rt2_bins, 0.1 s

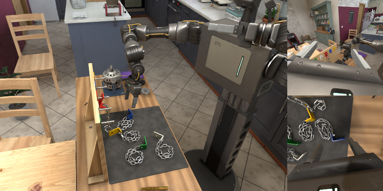R 480 -298 115, 22 2 -98, -10 -99 -4, 82. L 384 96 637, 44 -90 -7, -86 -39 -33, 110. Base. Camera 967 529 872, -46 -66 -60, -83 56 2

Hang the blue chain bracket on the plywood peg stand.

0 127 128 127 127 130 127 65 128 128 128 128 128 128 0 128 128 128
